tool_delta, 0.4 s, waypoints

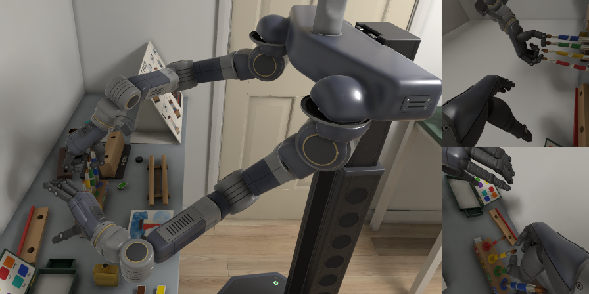R -320 625 811, -7 100 7, -84 -2 -55, 11, tips 18 29 106, 17 65 108, 6 44 74, -10 40 66, -22 39 60. L -328 608 629, -92 34 17, 14 72 -68, 96, tips 15 12 123, 21 -106 124, 4 -106 125, -13 -107 122, -28 -104 102. Base. Camera 788, 4 54 84, 100 -7 0

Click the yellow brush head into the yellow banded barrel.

R501500516500500500501t500500500i500500500m500500500r500500500l500500500 L501499500500500500500i500500500m500500500 B500500500
